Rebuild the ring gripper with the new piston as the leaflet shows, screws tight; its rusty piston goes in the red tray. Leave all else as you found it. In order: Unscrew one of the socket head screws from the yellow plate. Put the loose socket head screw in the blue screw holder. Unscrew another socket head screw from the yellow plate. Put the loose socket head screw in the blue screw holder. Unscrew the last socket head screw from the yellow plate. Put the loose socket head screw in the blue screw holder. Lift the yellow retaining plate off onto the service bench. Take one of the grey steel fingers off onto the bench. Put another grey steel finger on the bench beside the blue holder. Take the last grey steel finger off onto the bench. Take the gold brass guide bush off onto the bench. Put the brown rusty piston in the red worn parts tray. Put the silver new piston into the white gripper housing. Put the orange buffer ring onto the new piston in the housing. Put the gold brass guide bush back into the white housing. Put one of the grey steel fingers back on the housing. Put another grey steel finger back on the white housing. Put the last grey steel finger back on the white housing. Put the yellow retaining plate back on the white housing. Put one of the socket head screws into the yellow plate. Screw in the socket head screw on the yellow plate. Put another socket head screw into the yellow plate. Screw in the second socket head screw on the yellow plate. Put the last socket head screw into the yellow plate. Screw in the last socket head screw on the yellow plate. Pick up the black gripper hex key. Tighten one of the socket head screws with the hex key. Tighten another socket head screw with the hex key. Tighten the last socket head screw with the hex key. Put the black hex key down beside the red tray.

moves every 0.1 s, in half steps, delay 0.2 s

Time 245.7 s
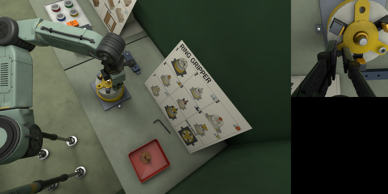C568 R483657324500600500472500596010e400621348

hold
hold
R499500498500500500510
R499500498500500500509
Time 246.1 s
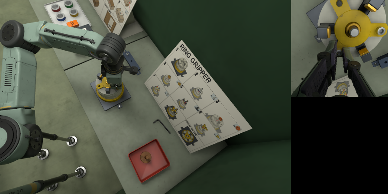C568 R483658324500600500497500600010e401622349

hold
hold
R500502500499480498500
R500500500499436498500e489476493
